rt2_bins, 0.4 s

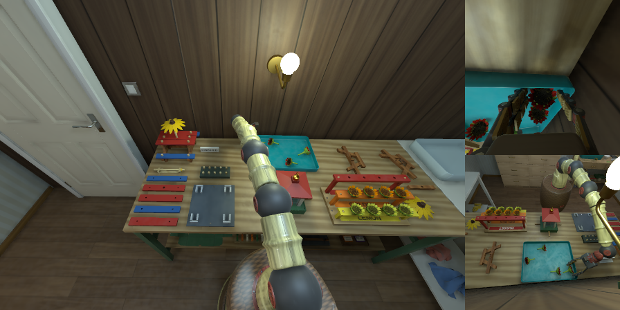R 860 -335 42, 2 -58 -81, 98 -15 13, 67. Base. Camera 57 161 926, 62 -24 -75, -35 -94 0

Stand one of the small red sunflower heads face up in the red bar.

0 128 128 128 128 128 128 153 128 128 128
